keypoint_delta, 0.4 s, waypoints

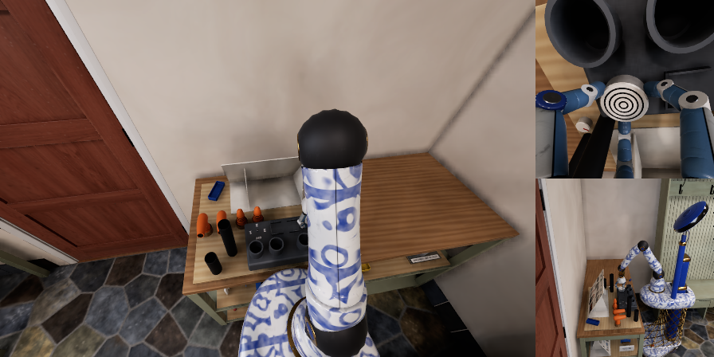R 177 684 415, 10 99 0, -85 9 52, 52, tips 0 -34 145, 29 17 146, -29 16 146. Base. Camera 779, 0 73 69, 100 0 0

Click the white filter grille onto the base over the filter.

R500499500504500498496501502t500498500i502501500m498501500 B500500500
